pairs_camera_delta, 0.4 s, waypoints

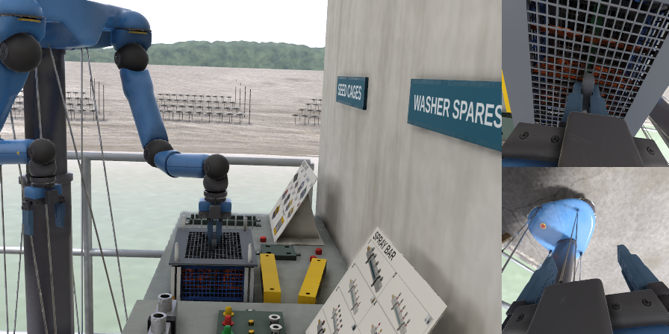R -604 175 1572, -4 98 17, -55 12 -83, 94. L -110 218 1604, -4 98 19, -100 -3 -7, 14. Base. Camera 1459, 4 -98 -17

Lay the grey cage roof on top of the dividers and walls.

R: position x=+0 y=+0 z=+0 | L: position x=-1 y=+6 z=+1 rotation rx=-0.1 ry=+0.0 rz=-0.1 grip=-13 | base forward=+0 left=+0 turn_left=+0.0
